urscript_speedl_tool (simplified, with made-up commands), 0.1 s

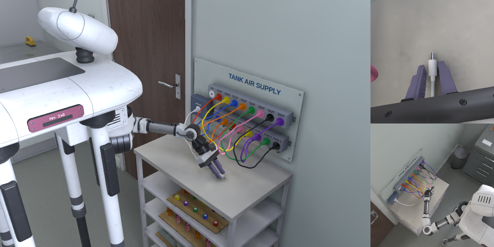R 154 905 1219, 56 76 -32, -62 13 -77, 22. Base. Camera 924, 0 47 88, 100 0 0

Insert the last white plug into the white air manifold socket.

speedl(in_tool([0.000, 0.000, 0.000, 0.00, 0.00, 0.00]), a=5)
rq_move(254)
set_base([0.000, 0.000, 0.00])
